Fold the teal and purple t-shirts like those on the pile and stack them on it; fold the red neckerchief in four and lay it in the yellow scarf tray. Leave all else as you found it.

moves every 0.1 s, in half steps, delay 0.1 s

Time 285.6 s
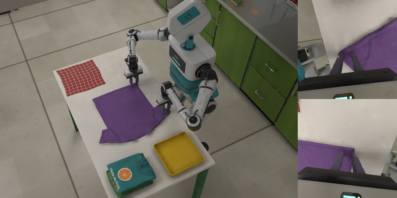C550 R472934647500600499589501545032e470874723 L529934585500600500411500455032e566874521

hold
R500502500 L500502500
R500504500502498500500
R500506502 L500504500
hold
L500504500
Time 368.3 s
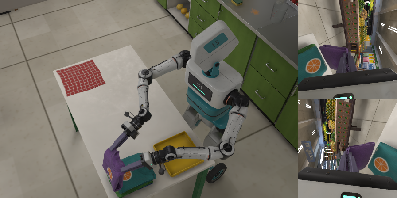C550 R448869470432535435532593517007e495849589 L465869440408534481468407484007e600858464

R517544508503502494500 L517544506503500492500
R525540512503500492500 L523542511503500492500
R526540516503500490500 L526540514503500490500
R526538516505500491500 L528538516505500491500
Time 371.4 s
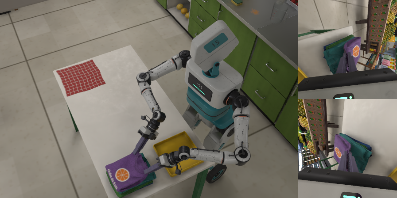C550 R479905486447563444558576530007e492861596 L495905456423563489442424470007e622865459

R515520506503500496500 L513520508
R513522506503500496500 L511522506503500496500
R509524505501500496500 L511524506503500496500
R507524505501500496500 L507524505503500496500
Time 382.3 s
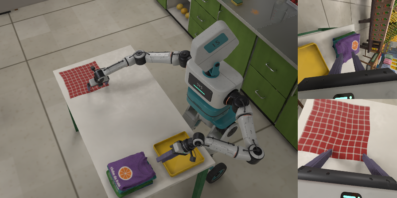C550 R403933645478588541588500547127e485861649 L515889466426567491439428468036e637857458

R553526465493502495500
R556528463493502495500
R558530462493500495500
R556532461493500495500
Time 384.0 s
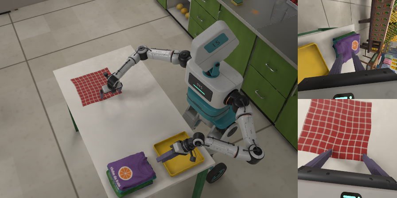C550 R428933627482592535589500546127e488861660 L515889466426567491439428468036e637857457

R540516473495500495500
R547518470
R553520465495500495500
R558520462495500495500
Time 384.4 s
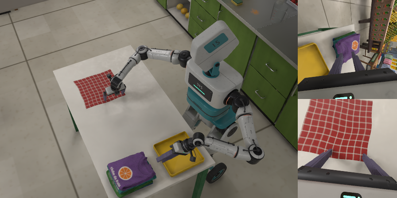C550 R436933621483593533589500546127e489862661 L515889466426567491439428468036e637857457

R560522462495500495500
R560522460495500495500
R560524458493500493500
R562524458
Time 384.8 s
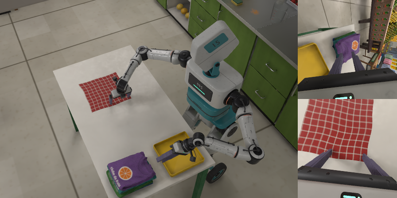C550 R447933613484594530589500546127e489863660 L515889466426567491439428468036e637857457

R564524459495500495500
R564524459495500495500
R562524458493500493500
R562522458
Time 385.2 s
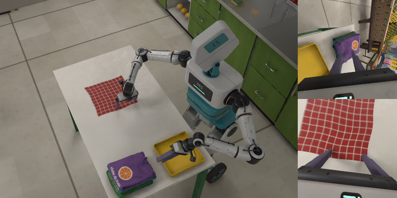C550 R459933604485595528589500546127e488865658 L515889466426567491439428468036e637857457

R564522459495500495500
R564522459495500495500
R562520458495500495500
R562520458495500495500
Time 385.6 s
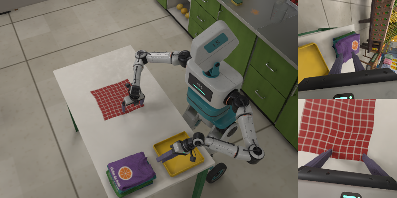C550 R471933595487596524589500546127e487867653 L515889466426567491439428468036e637857458

R562520460495500495500
R564518461495500495500
R564518459495500495500
R562516458495500495500
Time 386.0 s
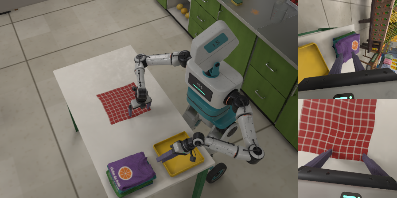C550 R483933586489597521589500546127e486870647 L515889466426567491439428468036e637857457

R560516460495500495500
R560516460495500495500
R556514463495500495500
R549514469
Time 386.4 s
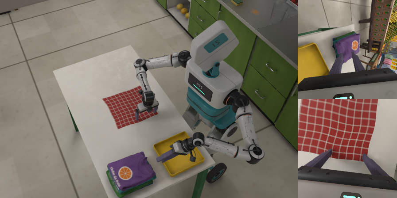C550 R495934577491598517589500546127e486873639 L515889466426567491438428468036e637857457

R542512474497498495500
R538512477
R529510484
R522510489
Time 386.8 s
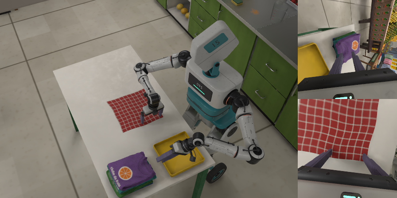C550 R504934571492599514589500546127e486876632 L514889466426567491438428468036e637857457

hold
R506508499
hold
R504510501500500498500
R504508501
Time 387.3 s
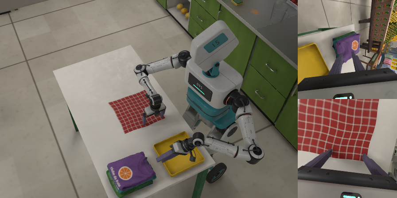C550 R506934569492599514589500546127e487876630 L514889466426567491438428468036e637857457

R507506491
R513506482
R519506468500500498500
R524508459
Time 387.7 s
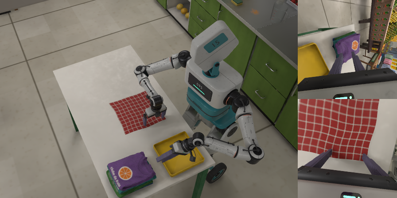C550 R508934566493599514589500546127e487877627 L514889466426567491438428468036e637857457

R526508455
R526510455
R526510455
R526510457
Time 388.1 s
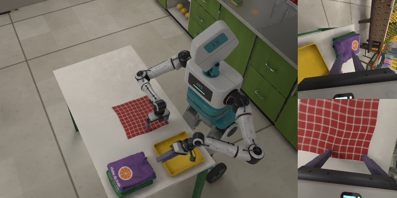C550 R513934556493599514589500546127e489878617 L514889466426567491438428468036e637857457

R521510465
R516510474
R510510487
R505510497
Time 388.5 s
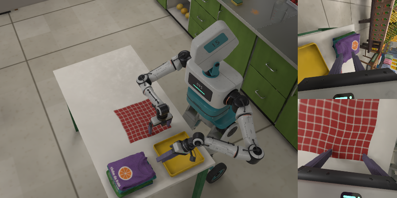C550 R516934549493599514589500546127e491879608 L514889466426567491438428468036e637857457

hold
hold
R502504500e498494502 L498502500500500498500
R502496500500498498497e494484499 L497502504501498496500
R500484502e488470500 L499502508501498492500
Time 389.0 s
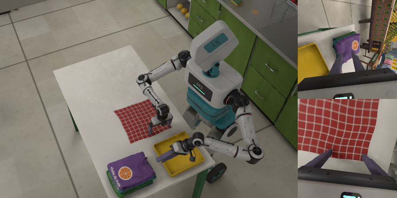C550 R516934549493599514589500546127e491878608 L514889466427568491438429467036e636857457

R497474504500500498493e486462502 L498502512501498490500
R493470505500500498500e483456508 L497502518504498488500
R489472509498500498491e482454514 L496504526504498486497
R477474521496500497500e477448535 L498506530502496484500
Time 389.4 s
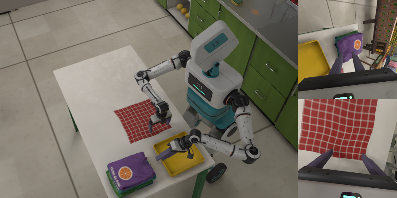C550 R516928550494599514589499546111e488870608 L514889469433574491433435465036e631856457

R467476536496500497490e476456555 L497508538503496482500
R455478548496500497500e480474572 L495512548505496478500
R445480559496500497489 L496518554506496475500
R440482564496500497500 L497522562506498475500
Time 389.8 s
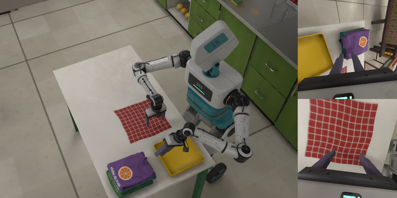C550 R507923559495599510589499547091e484862619 L513892479445583492425446461033e621854458

R442486567496500497490 L498524568505498477500
R444492565496500497500 L498528572505496477500
R447496561496500497490 L496530574507496477500
R452500554496500497500 L491532576507498477500e425492532
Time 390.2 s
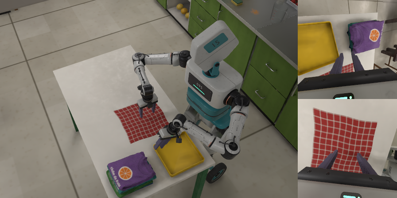C550 R495920573497600507588499547070e483859640 L513897494461592494418463457033e605852462

R455502550496500497490e513488562 L491534576505498477500
R457504548 L487536577503498478500
R459506549496500499490 L484540583503500480500
R461510547496500497500 L482548584503500482500
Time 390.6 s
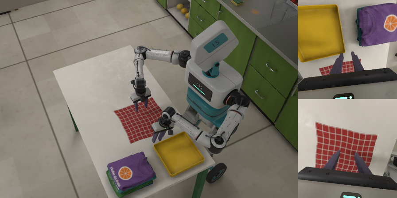C550 R485921584499600504588499547050e486857655 L510905511478597497413479455033e589851470

R462510543496500497490 L480548584503498482500
R466512538496500499500 L483552578503498482500
R471514534496500499496 L484552570504500484500
R476520529 L486550555504500488500
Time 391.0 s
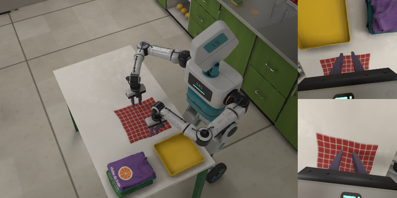C550 R477923594501600501588499547036e490857666 L507916529492600499412492454033e574855483

R483524524 L488548543501500490500
R488524516 L490542531501500494500
R490524513500502500496 L493534521500500498500
R493520509 L494526511500500498500
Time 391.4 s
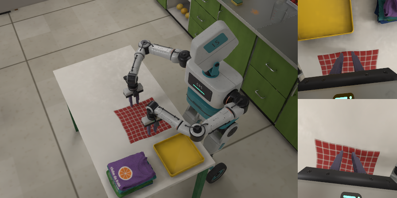C550 R474928598501600500588499547032e493857670 L504926538499600500411499454033e567860494

R495514505 L495520507
R498508502 L497510504
hold
hold
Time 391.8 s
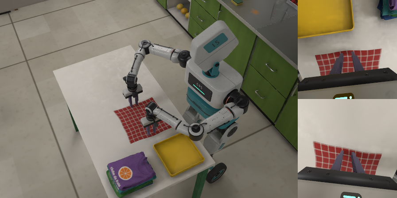C550 R473931599501600500589499546032e493858671 L503929539500600500411500454033e565862496

hold
R508512503500504502500 L497518504500504500500
R513522506500508502500 L495532507500508500500
R509518505 L495526507
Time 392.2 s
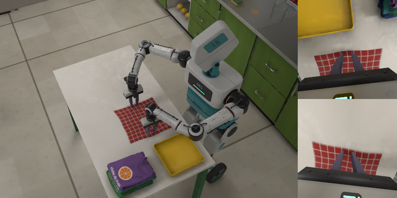C550 R474933600500600500590500545032e494858671 L503932539500600500410500456033e565863497

hold
R502500500
L500498500500500500497
L500500500
R500504500 L500502500
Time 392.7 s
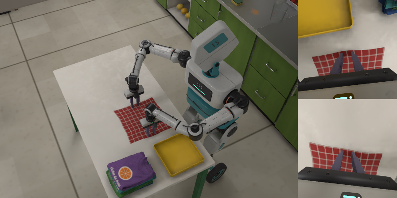C550 R475934600500600500590500543032e494859672 L503934540500600500410500457033e565864498

R500506500502502500500 L500506498
R500508500 L500508498
L500510498
R500508500500500500500 L500510498498500500500
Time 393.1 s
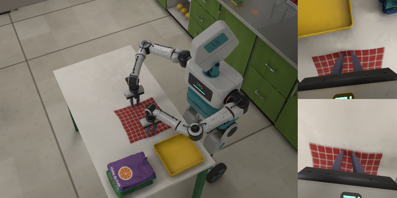C550 R475934600500600501591500542032e494859672 L503934540500600500410500457030e565865498

L500508498
L500508498500500500503
R500508500500500500495 L500508498500500500497
R500506500
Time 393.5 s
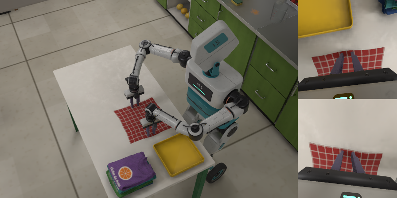C550 R475934600499600501590500543032e494859672 L503934540500600500410499457030e565865498

hold
hold
R500508500 L500506500
hold
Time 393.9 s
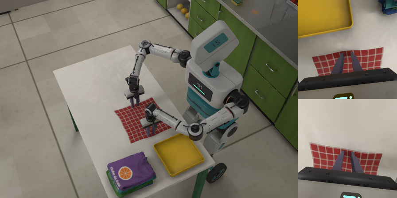C550 R475934600499600501590500543027e494859672 L503934540500600500410499457027e565865498

R500506500500500498495 L500508500500500500495
hold
R500506500500500500495 L500508500500500498495
hold
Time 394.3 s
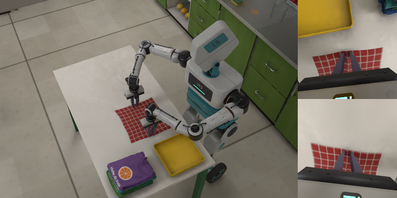C550 R475934600500600501590500543018e494859672 L503934540499600500410499457017e565865498

R500508502500500500494 L502506500500500500495
hold
R498506502 L502508498
hold
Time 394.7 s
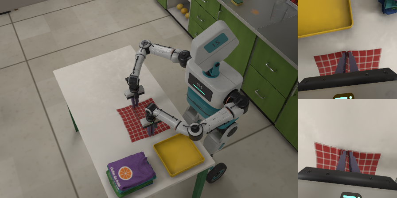C550 R475934600500600501590500543013e494859672 L503934540499600500410499457012e565865498

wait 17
R498508502
hold
R498506502
hold
hold
hold
hold
hold
hold
hold
hold
hold
hold
hold
R498508502
hold
R498506502
hold
hold
hold
hold
hold
hold
hold
hold
hold
hold
hold
hold
R498508502500500500494 L502506498500500498494
R498508502500500500494 L502508498500500498494
R498506502500500500494 L500508498500500498494
hold
R498506502500502500494
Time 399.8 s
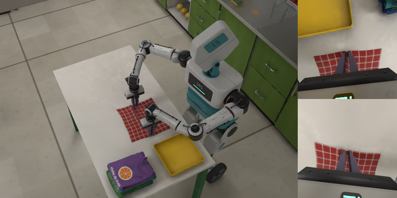C550 R475934600500600500590500543012e494859672 L503934540500600500410500457012e565865498

L502508498498500500495
hold
R500508502 L502506498
hold
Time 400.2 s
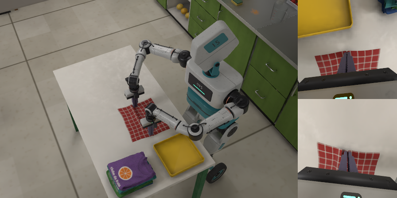C550 R475934600500600500591500542003e494859672 L502934540499600500409499458002e565865498

hold
hold
L502508498
hold
hold
L502506498
hold
hold
hold
L502508498
hold
hold
L502506498
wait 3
L503508496
hold
hold
L502506498
hold
hold
L503508496
hold
hold
L502506498
hold
hold
L503508496
hold
hold
L503506496
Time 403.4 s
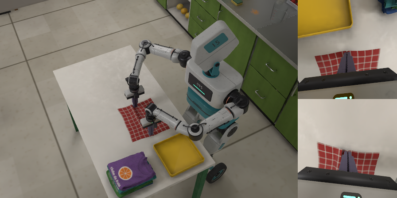C550 R475934600499600500591501542003e494859672 L502934540499600500409499458002e565865498

hold
hold
hold
L502508498
hold
hold
hold
L503506496
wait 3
L503508496
hold
hold
R499502504 L503500496
R499494504 L503492496
R497480504 L501480496500500498500
R497468504 L503468496
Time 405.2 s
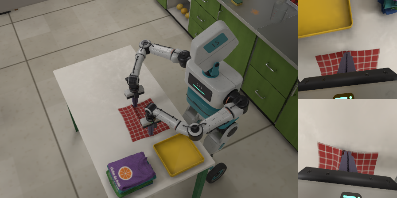C550 R475933600500600500591500542003e494859672 L503933540500600500409500458002e565865498

R498460502502500498500 L501460496
R498456502 L501456496
R498454502 L501454496
R497454504 L502454498
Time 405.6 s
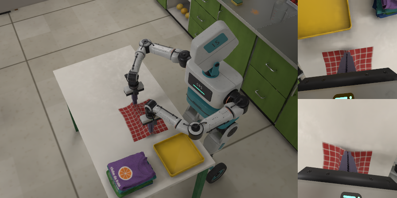C550 R475924600501600500590499543003e494857672 L502924540500600500409500458002e565861497

R497454504 L502454498
R498454502 L503454496498500498500
R498454502 L501454496
R498454502 L501454496
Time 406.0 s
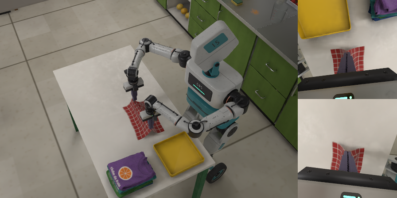C550 R475914600501600500590499543003e494855672 L503914540500600500409500458002e564856497

R497454504 L500456498
R500454502 L500454498e495468503
R498454502 L501454496
R498454502 L503454496
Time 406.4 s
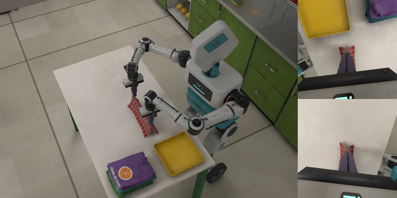C550 R474904600501600500591499542002e493852671 L502904540500600500409500458002e563850498

R498460502 L502458498
R500464502 L500464498
R498472502 L500474498e499478504
R498482502 L500482498e499478504
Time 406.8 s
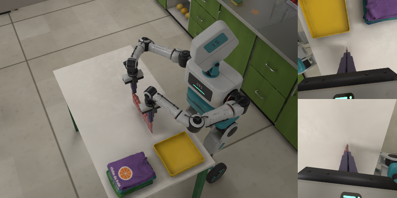C550 R474895600501600500591499542002e492850669 L502895540500600500409500458002e563845499

R499492504e500492500 Le500486502
hold
R498498502 L502500498
hold
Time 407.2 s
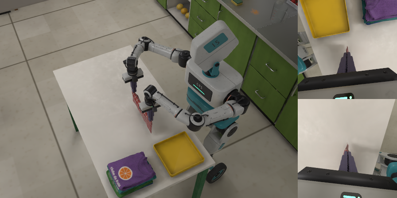C550 R474894600501600500591499542002e492849669 L502894540500600500409500458002e563842499

hold
hold
hold
hold
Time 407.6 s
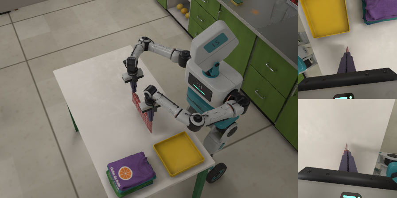C550 R474894600501600500591499542002e492849669 L502894540500600500409500458002e563842499

hold
hold
hold
hold
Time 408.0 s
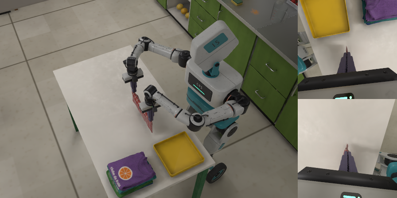C550 R474894600501600500591499542002e492849669 L502894540500600500409500458002e563842499

hold
hold
R497500504500498500500 L502500500500498500500
R495500503 L506500503500496500500
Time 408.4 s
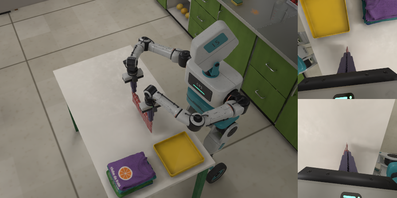C550 R474894600501600500590499543002e492849669 L502894540500600500409500458002e563842499

R495498503502496502500 L507498505500496498500
R494498503502494502500 L507498505498494498500
R493498505500494500500 L509498507498492500500
R491498507500494500500 L511500510500492500500e503488496
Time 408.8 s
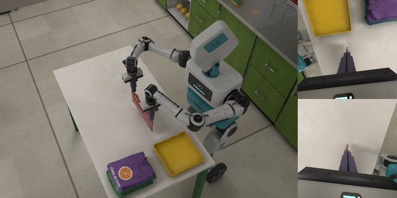C550 R474893600501600500589499546002e492849669 L504893542500600500411500454002e563842499

R491498507502492502500 L512498512500492498500e505484497
R491498507502492502500 L512498512498492498500e502482502
R491498507500490500500 L514498514498490500500
R489496507500488500500 L516498516500488500500
